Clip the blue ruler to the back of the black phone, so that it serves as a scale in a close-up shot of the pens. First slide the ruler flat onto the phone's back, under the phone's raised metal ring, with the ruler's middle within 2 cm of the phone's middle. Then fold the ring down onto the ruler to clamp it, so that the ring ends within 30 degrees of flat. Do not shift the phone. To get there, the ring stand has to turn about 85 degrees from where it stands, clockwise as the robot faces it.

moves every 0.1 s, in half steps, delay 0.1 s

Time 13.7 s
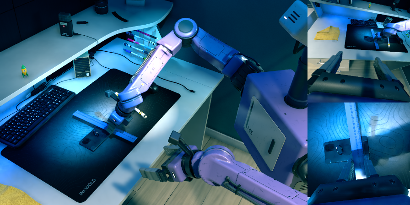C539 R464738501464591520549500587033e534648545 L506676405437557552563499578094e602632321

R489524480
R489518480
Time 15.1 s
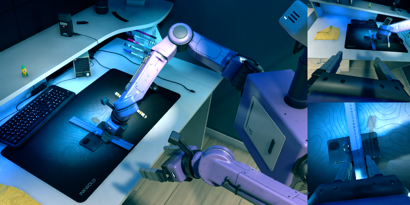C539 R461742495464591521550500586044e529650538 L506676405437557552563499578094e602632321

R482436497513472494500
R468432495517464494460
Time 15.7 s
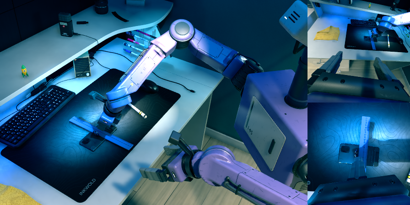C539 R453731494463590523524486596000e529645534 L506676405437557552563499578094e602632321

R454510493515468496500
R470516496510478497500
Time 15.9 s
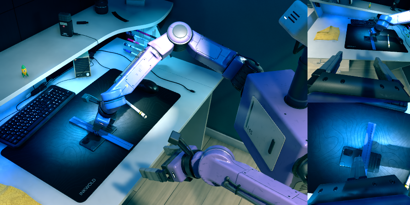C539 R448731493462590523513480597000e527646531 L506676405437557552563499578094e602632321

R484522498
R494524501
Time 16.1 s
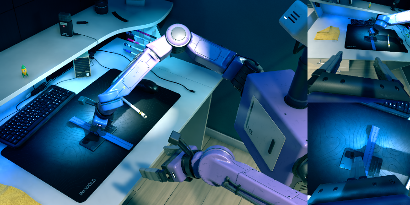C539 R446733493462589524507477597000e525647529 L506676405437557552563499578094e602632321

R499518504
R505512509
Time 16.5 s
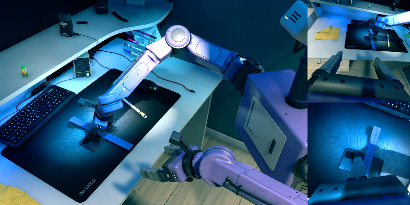C539 R446734493461589523506477597000e525648528 L506676405437557552563499578094e602632321

R514514528
R514516530
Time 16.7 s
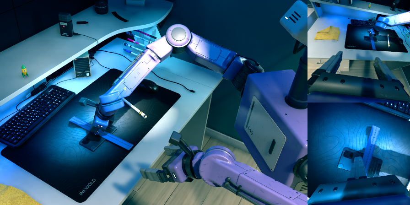C539 R447734494461589523506477597000e525647529 L506676405437557552563499578094e602632321

R512522528
R511526524
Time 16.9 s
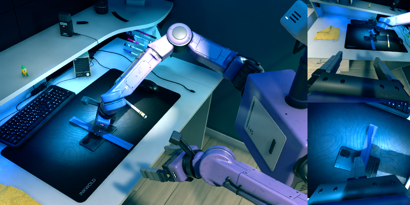C539 R448735497461589524506477597000e526647531 L506676405437557552563499577094e602632321

R507530519
R506532515
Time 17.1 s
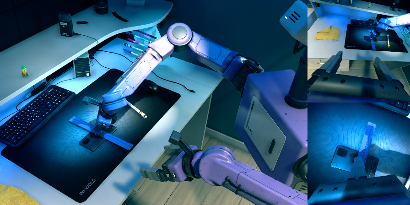C539 R449737499461589524506477597000e527648533 L506676405437557552563499577094e602632321

R505524511
hold
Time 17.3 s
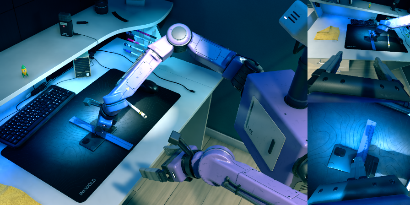C539 R449739500461589524506477597000e527649533 L506676405437557552563499578094e602632321

hold
R502508502
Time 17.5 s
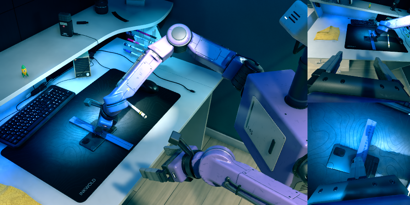C539 R449739500461589524506477597000e527649534 L506676405437557552563499578094e602632321

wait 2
R502484502
R504460499
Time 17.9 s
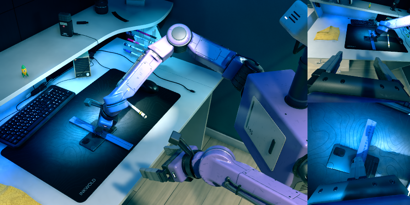C539 R449739500461589524506477597000e527649534 L506676405437557552563499578094e602632321

R516428488500500502500
R530404474499498504540
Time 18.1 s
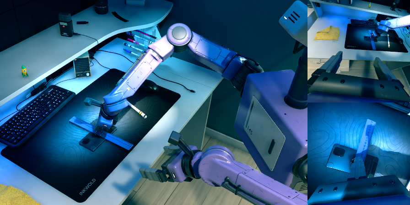C539 R449738500461589524506477597000e527648534 L505676405437557552563499578094e602632321

R542394462501498506540
R548394459501498506540
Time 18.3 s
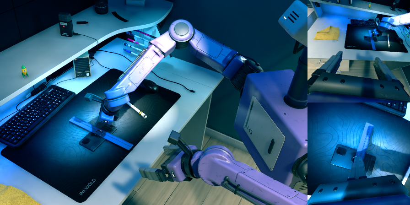C539 R451731499460589523506477597007e529644536 L505676406437557552563499577094e602632321

R544410462501500506540
R535430469499500504540
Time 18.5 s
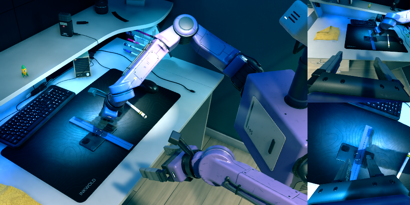C539 R455722495458588523505477597047e532640537 L506676405437557552563499577094e602632321

R523456481500500502518
hold
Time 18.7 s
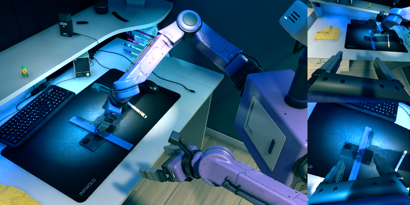C539 R458715492457587523506477597087e534637537 L506676405437557552563499578094e602632321

hold
hold
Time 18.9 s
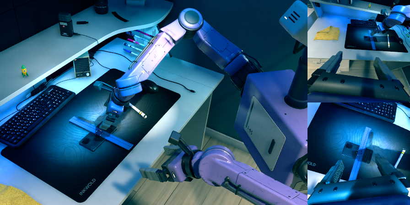C539 R460713491456587523506477597094e535635538 L506676405437557552563499578094e602632321

hold
hold
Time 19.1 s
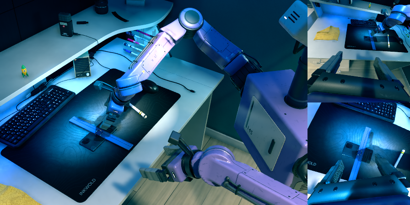C539 R460713491456587523506477597094e535635538 L506676405437557552563499578094e602632321

hold
hold
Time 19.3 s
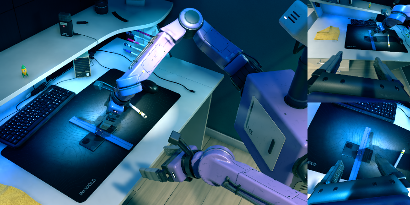C539 R460713491456587523506477597094e535635538 L506676405437557552563499578094e602632321

hold
hold
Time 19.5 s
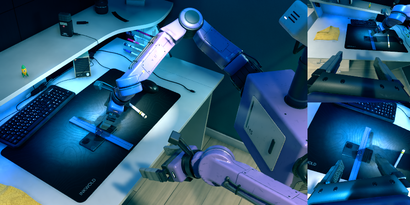C539 R460713491456587523506477597094e535635538 L506676405437557552563499578094e602632321

hold
hold
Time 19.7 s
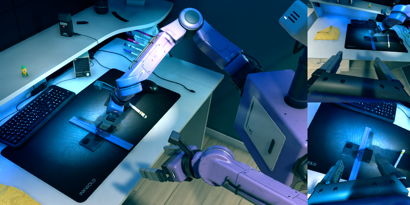C539 R460713491456587523506477597094e535635538 L506676405437557552563499578094e602632321

done
